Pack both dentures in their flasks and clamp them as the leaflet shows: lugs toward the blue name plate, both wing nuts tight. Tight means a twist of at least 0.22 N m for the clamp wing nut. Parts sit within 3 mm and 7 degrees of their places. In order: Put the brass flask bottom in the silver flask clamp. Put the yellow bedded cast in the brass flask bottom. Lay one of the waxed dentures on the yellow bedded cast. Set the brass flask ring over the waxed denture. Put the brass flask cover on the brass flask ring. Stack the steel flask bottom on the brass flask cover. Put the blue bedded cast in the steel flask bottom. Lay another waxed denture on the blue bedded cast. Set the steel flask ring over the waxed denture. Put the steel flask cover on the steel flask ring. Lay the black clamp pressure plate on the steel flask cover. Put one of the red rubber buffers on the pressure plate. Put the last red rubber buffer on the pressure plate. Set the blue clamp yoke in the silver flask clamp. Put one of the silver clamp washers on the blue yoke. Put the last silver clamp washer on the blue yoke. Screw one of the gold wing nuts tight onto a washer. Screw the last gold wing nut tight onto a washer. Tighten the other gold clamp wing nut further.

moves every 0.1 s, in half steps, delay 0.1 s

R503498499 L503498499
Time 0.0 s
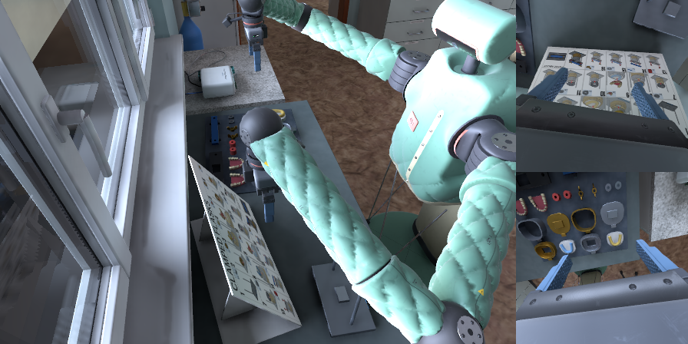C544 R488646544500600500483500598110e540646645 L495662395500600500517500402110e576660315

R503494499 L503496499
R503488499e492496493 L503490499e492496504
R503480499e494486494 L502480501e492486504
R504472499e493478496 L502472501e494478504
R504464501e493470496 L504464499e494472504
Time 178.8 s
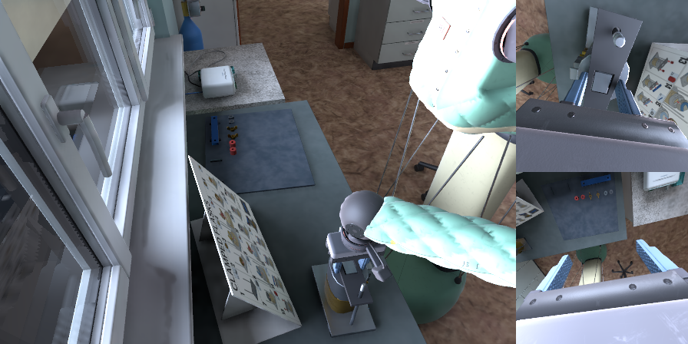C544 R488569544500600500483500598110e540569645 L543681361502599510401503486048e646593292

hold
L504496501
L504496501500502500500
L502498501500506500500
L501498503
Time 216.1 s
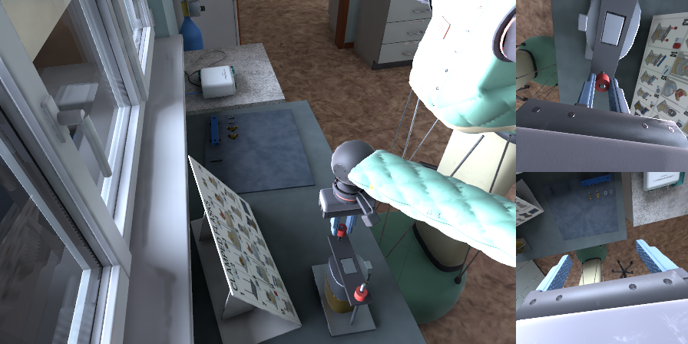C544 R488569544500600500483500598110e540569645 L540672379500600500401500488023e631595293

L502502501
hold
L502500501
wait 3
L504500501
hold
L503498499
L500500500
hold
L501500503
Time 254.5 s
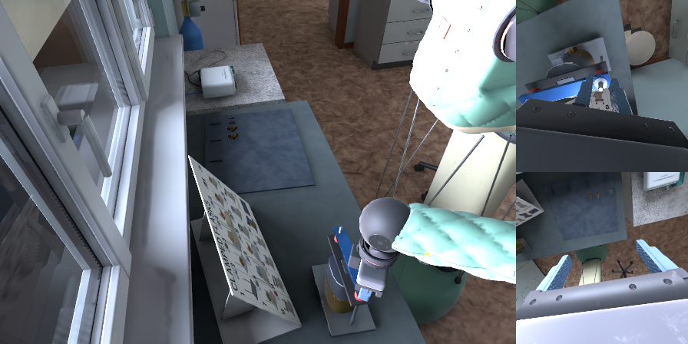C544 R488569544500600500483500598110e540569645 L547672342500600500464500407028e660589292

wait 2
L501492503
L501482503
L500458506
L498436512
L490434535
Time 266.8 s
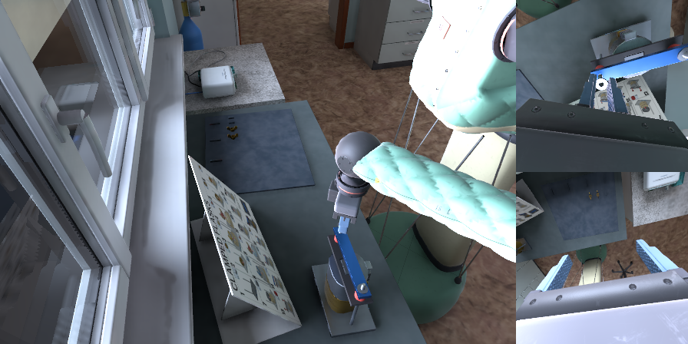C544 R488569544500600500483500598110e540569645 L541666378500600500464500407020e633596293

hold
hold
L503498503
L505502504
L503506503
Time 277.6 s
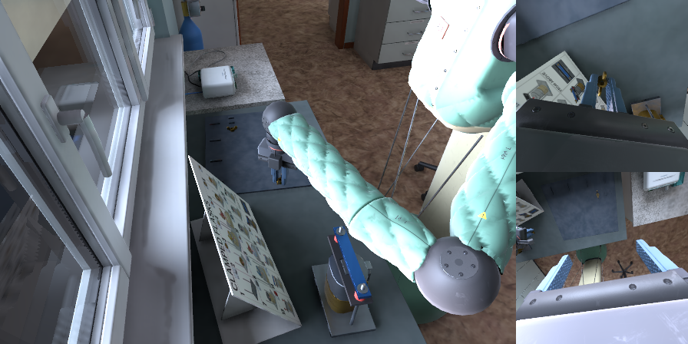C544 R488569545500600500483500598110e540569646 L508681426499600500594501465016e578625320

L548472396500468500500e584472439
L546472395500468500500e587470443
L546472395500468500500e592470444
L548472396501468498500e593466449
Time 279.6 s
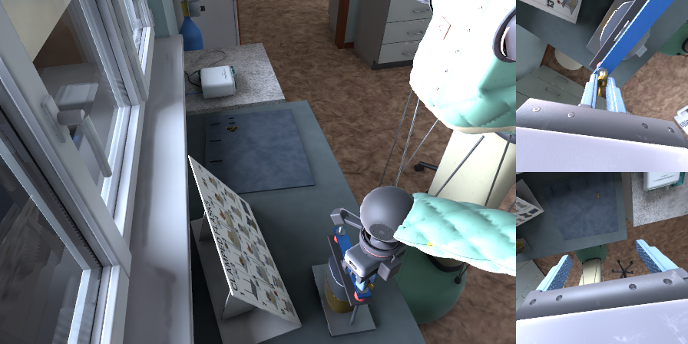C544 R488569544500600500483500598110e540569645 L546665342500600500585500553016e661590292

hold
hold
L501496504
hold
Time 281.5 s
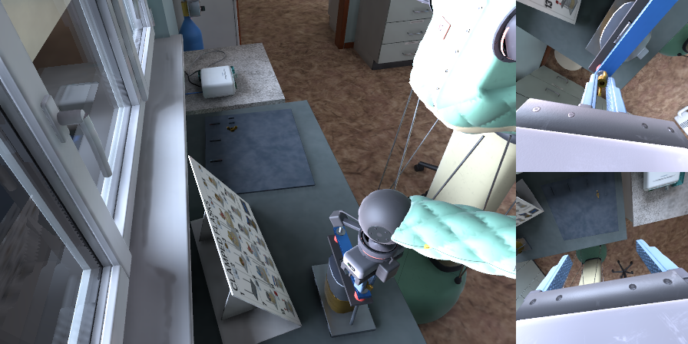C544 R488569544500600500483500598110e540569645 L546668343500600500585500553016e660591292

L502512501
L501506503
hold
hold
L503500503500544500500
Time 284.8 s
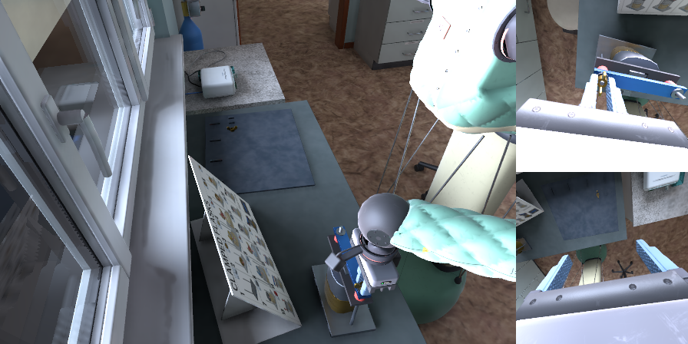C544 R488569544500600500483500598110e540569645 L546670343500600500490500600016e660591292

hold
L501498503500500500515
L502498501500500500508
hold
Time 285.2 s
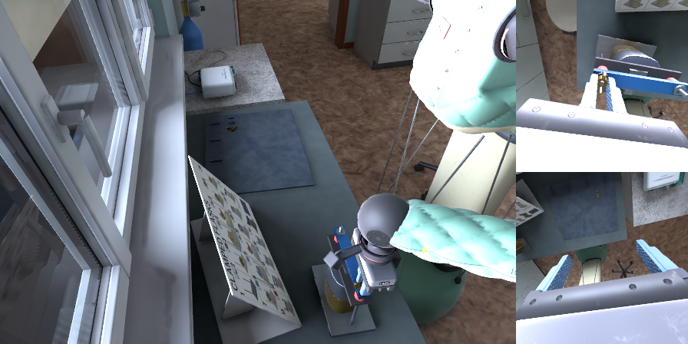C544 R488569544500600500483500598110e540569645 L546670343500600500491500600026e659591292

hold
hold
hold
L501484503500492500500
L501464503500476500500
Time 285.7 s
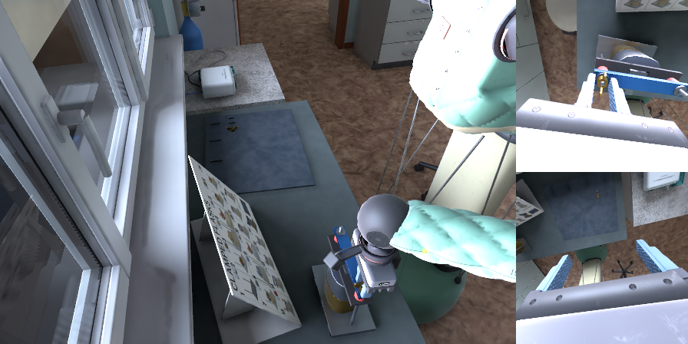C544 R488569544500600500483500598110e540569645 L546670342500600500491500600024e660591292

L501460503500448500500
L501474503500418500500
L501490503500398500500e486500497
L502496501500392500500
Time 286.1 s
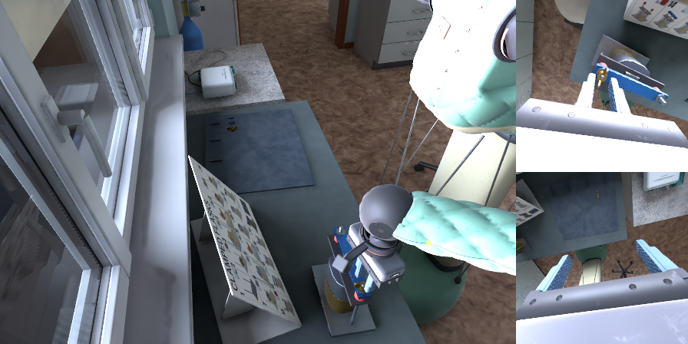C544 R488569544500600500483500598110e540569645 L546665343500600500450500586024e660590292

L502496501500388500500
L504500501500388500500
L501498503500390500500
L501496503500388500500
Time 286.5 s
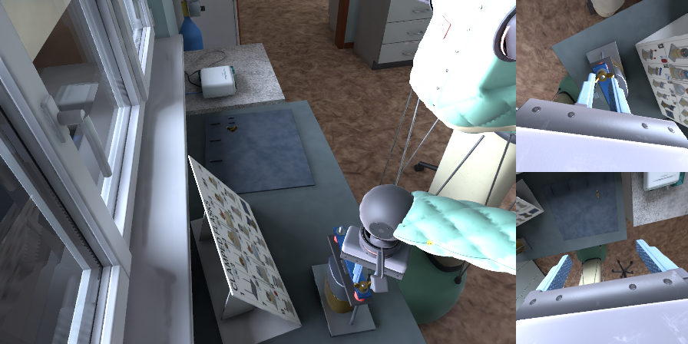C544 R488569544500600500483500598110e540569645 L546665342500600500403500524024e660589292

L501496503500388500500
L503496503500390500500
L503496503500390500500
L501496503500388500500
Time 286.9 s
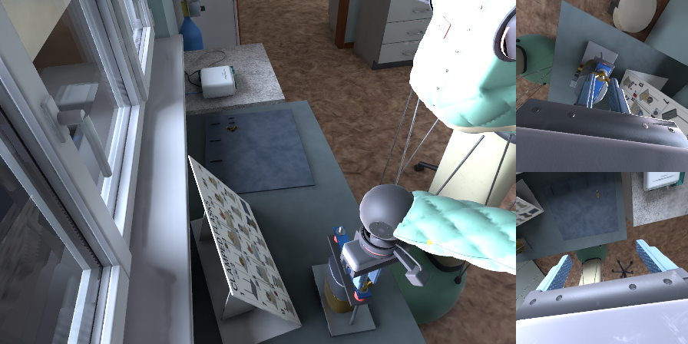C544 R488569544500600500483500598110e540569645 L546665343500600500415500447024e660590292

L501498503500390500500
L502498501500390500500
L502496501500390500500
L501496503502390501500
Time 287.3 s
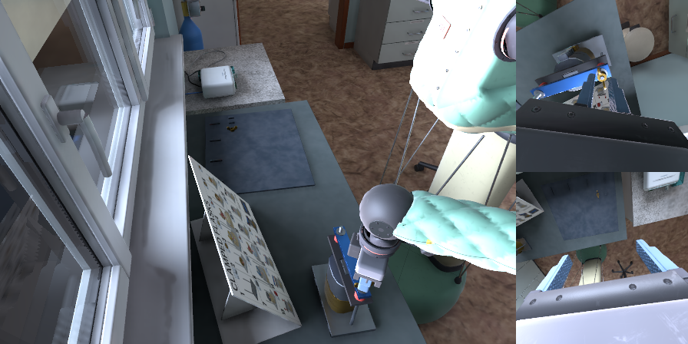C544 R488569544500600500483500598110e540569645 L546665342500600500478500403024e660590292

L501504503502422501500
L503518503500478500500
L501522503500540500500
L501512503500586500500
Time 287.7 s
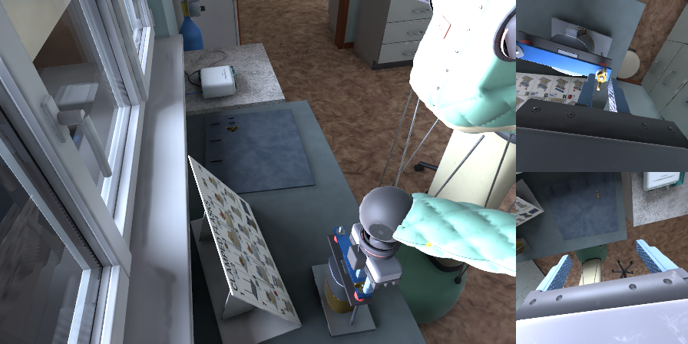C544 R488569544500600500483500598110e540569645 L546667343500600500515500401024e660591292

L501500503500608500500e486502497
L503496503498618499500
L501494503497616501500
L503498503500616500500
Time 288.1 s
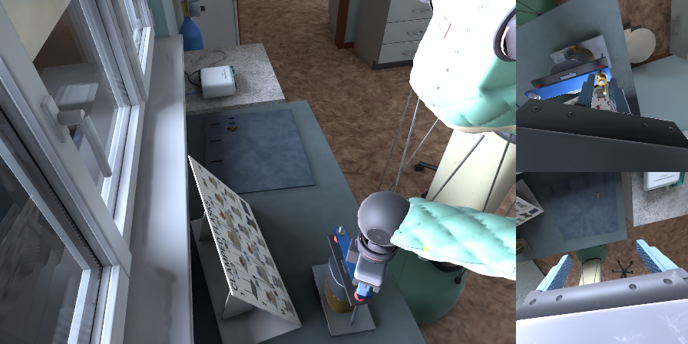C544 R488569544500600500483500598110e540569646 L546668343500600500443500418024e659590292

L502496501500616500500
L502496501500618500500
L501496503499616502500
L501496503499616502500
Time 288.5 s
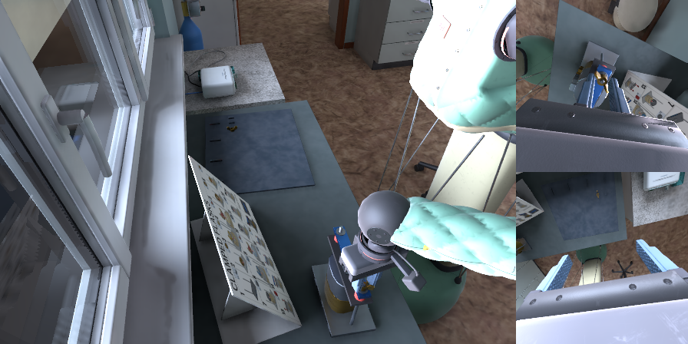C544 R488569544500600500483500598110e540569646 L546668343500600500401500487024e660590292

L501496503497618501500
L501496503498618499500
L501496503500616500500
L503496503500618500500
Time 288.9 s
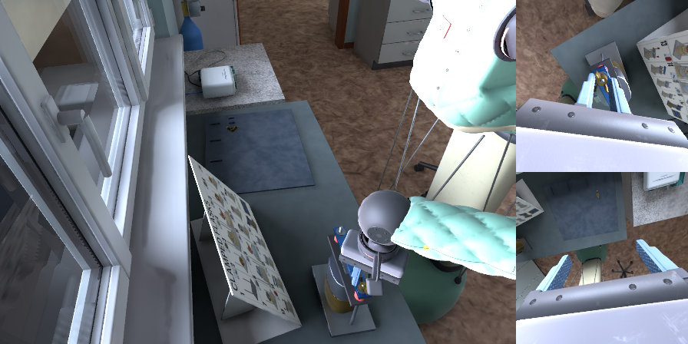C544 R488569544500600500483500598110e540569646 L546668343500600500424500565024e660591292

L504496501500618500500
L504498501500618500500
L502498501500594500500
L502496501499548502500
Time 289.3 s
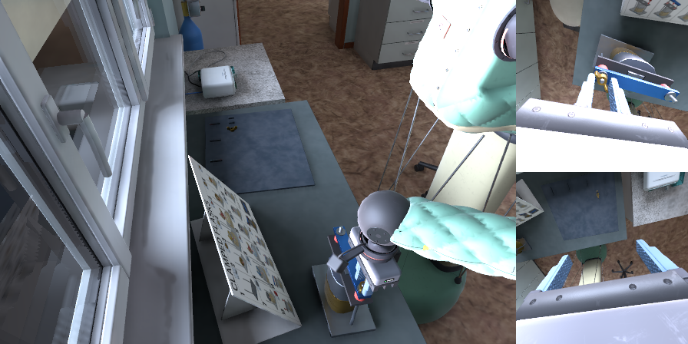C544 R488569544500600500483500598110e540569646 L546669343500600500497500600024e660591292

hold
hold
hold
L501482503500482500500
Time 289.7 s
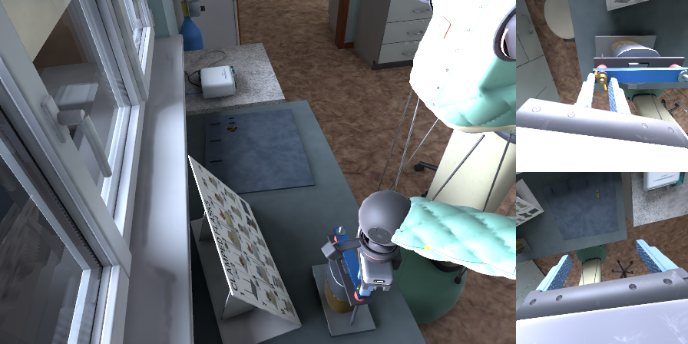C544 R488569544500600500483500598110e540569646 L546668343499600500509500600024e660591292

L501470503500462500500
L504474501500428500500
L504488501500402500500
L501496503500386500500
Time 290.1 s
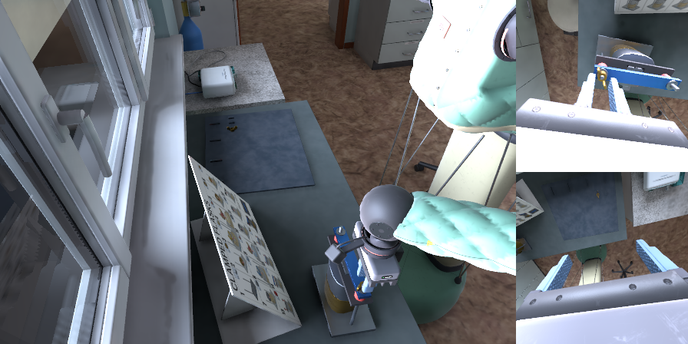C544 R488569544500600500483500598110e540569645 L546665342499600500472500596024e661590292

L499496502500384500500
L501498503501382498500
L503498503501382498500
L503498503500380500500
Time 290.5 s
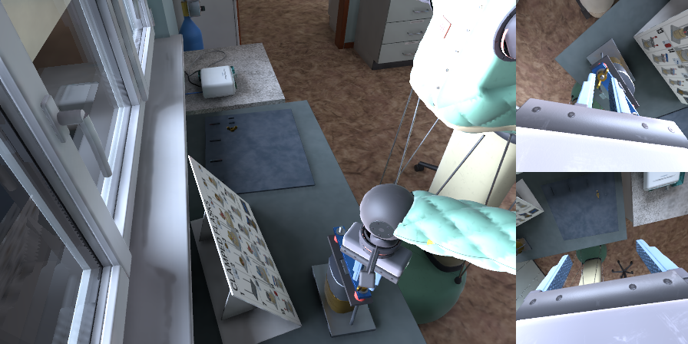C544 R488569544500600500483500598110e540569645 L546665343500600500410500544024e660590292

L502496501500384500500
L502496501500382500500
L501496503500382500500
L501496503500382500500
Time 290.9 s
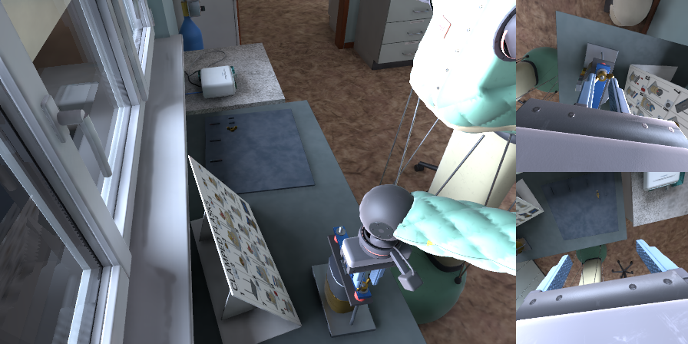C544 R488569544500600500483500598110e540569646 L546665342500600500407500463024e660590292

L501496503500384500500
L501496503500384500500
L503498503500382500500
L503498503500382500500
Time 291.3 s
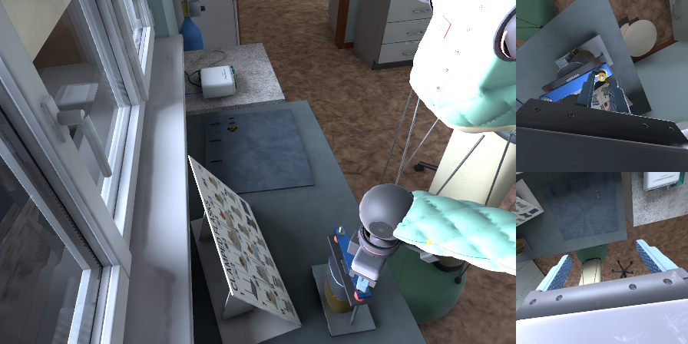C544 R488569544500600500483500598110e540569646 L545665343500600500465500406024e660591292

L501498503500394500500
L501510503500446500500e486506497
L502522501500508500500
L502516501500566500500
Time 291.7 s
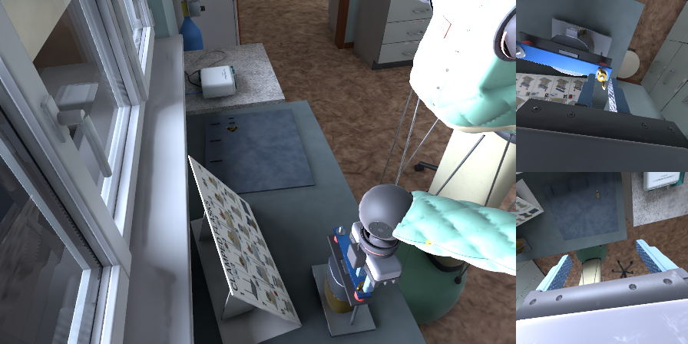C544 R488569544500600500483500598110e540569646 L546667343500600500519500402024e660591292

L501506503500600500500
L501498503499614502500
L503496503499618502500
L504496501500618500500
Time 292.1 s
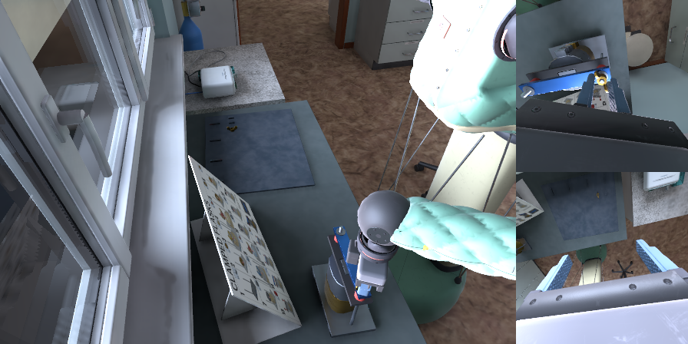C544 R488569544500600500483500598110e540569646 L545668343499600500452500412024e660591292

L502496501498618499500
L501498503498618499500
L501498503500618500500
L501496503500618500500
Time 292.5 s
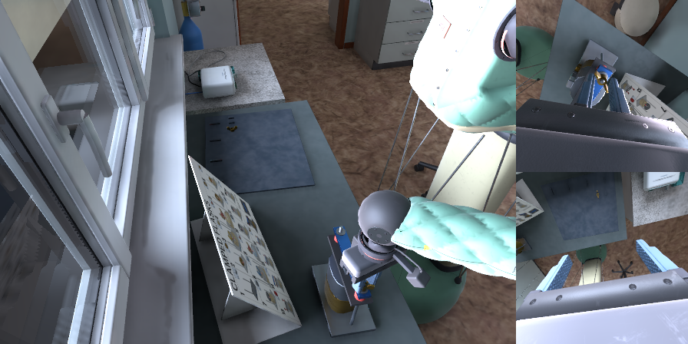C544 R488569544500600500483500598110e540569646 L546668343500600500406500467024e660591292

L501496503499618502500
L501496503499616502500
L503496503500620500500
L504496501498618499500
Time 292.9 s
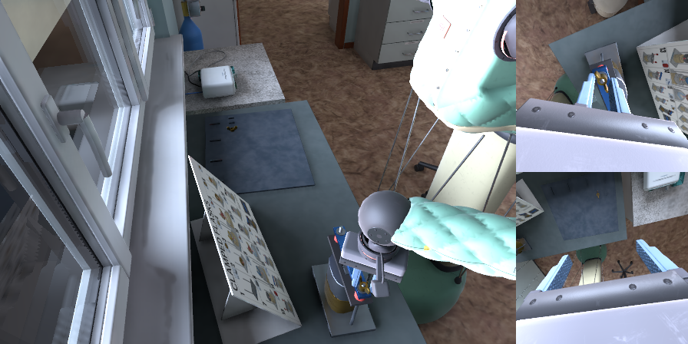C544 R488569544500600500483500598110e540569646 L546668343500600500418500558024e660591292

L502496501499616502500
L501496503500616500500
L503494503500608500500
L503484503500554500500
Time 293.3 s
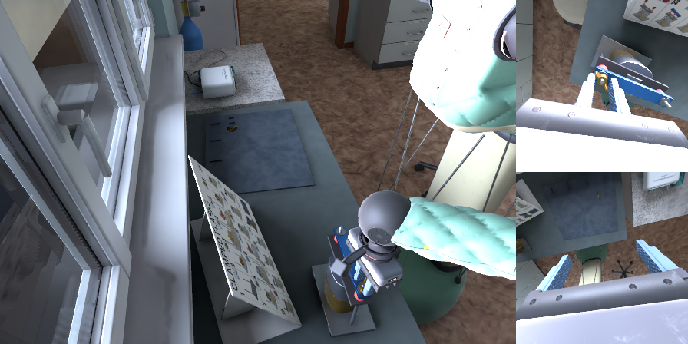C544 R488569544500600500483500598110e540569646 L546668343500600500487500599024e660592292

L502472501499492502500
L502474501500436500500
L501488503500400500500e486502497
L501496503500382500500
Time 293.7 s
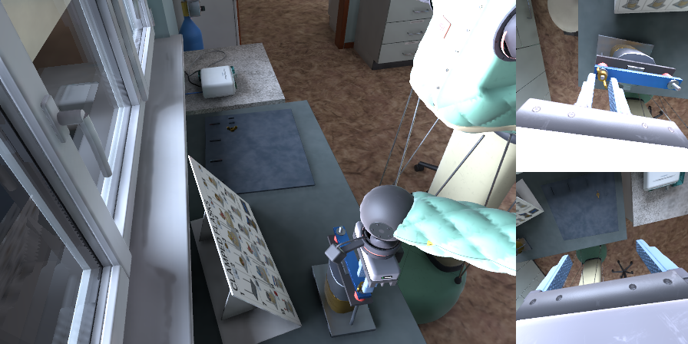C544 R488569544500600500483500598110e540569646 L546665343500600500474500597024e660590292

L499496502500378500500
L504498501500382500500
L504498501500384500500
L502496501500384500500
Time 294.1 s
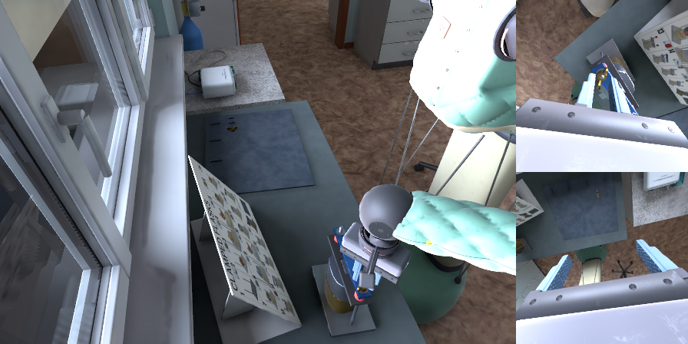C544 R488569544500600500483500598110e540569645 L546665343500600500410500545024e661590292

L501496503500384500500
L501498503500384500500
L501498503500382500500
L501496503500382500500
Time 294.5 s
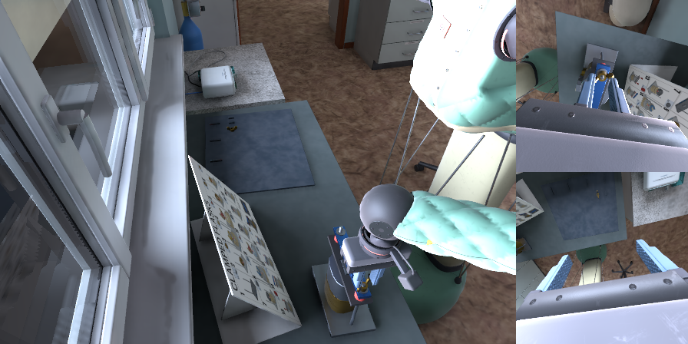C544 R488569544500600500483500598110e540569646 L546665342500600500407500464024e660590292

L503496503500382500500
L503496503500384500500
L501496503502382501500
L501496503502384501500
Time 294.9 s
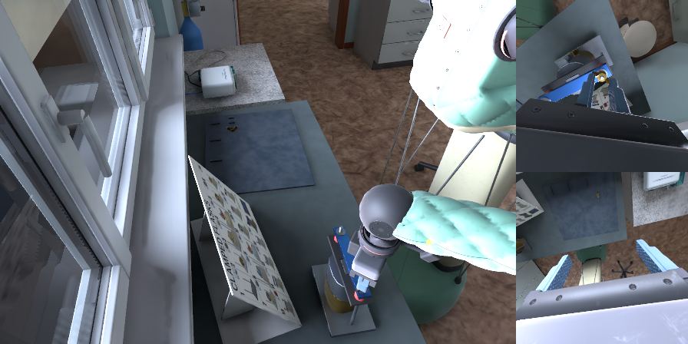C544 R488569544500600500483500598110e540569645 L546665343500600500456500410024e660591292

L502500501500392500500
L502512501500446500500
L501522503500508500500
L501516503500566500500
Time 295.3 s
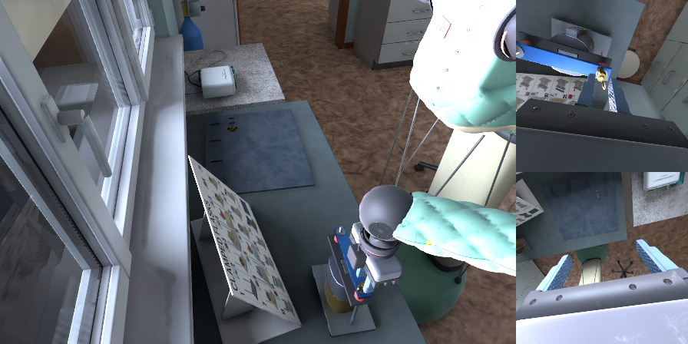C544 R488569544500600500483500598110e540569645 L546667342500600500519500402024e660591292

L501504503500598500500e486504497
L503498503500614500500
L503496503499620502500
L504496501497622501500
